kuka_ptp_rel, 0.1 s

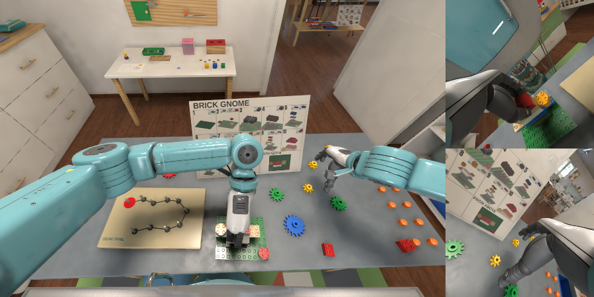R joints 50 74 -70 127 29 -64 75, 429 -321 143, 0 0 -100, 99 -15 0, 96, tips 16 -11 123, 23 103 125, 6 101 126. L joints 66 3 -85 90 97 -96 -94, 268 -30 134, 0 0 -100, 100 -3 0, 25, tips 16 -26 124, 24 -66 125, 7 -66 125. Torso joints 321. Base. Head 0 52. Camera 138 0 630, 62 0 -78, 0 -100 0

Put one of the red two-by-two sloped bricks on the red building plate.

L: GRIP(10.4)
